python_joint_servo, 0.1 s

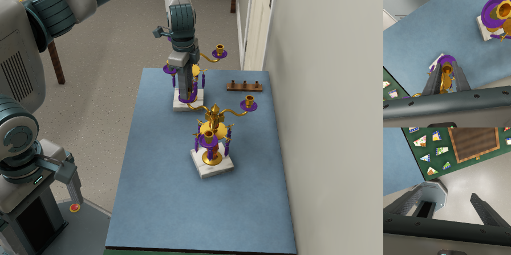R joints 110 47 -88 122 -69 97 -103, 478 -211 1180, 0 0 -100, 0 -100 0, 128. L joints 116 84 -120 136 86 -82 -119, 396 418 1008, 6 -1 -100, -16 99 -2, 28. Torso joints 764. Base. Camera 893 -414 1821, -35 61 -71, 87 50 0
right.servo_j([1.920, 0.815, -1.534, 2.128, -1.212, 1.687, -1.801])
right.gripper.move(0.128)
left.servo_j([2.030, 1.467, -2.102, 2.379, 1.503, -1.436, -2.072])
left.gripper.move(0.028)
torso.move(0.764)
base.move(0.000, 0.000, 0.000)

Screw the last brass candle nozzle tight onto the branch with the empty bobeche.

right.servo_j([1.920, 0.814, -1.534, 2.128, -1.212, 1.687, -1.802])
left.servo_j([2.074, 1.468, -2.148, 2.375, 1.507, -1.428, -2.700])
left.gripper.move(0.022)
